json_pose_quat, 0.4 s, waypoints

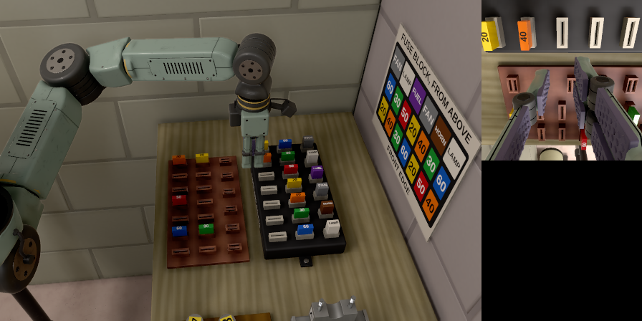R 676 251 120, 0 0 -100, 1 -100 0, 24. Base. Camera 587 -424 823, 7 68 -73, 100 -9 1
{"arm": {"position": [0.676, 0.251, 0.120], "rotation": [0.002, -1.000, -0.004, -0.002], "gripper": 0.024}, "base": [0.000, 0.000, 0.000]}

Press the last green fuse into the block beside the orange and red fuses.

{"arm": {"position": [0.575, 0.134, 0.091], "rotation": [0.000, -1.000, -0.004, 0.001]}}
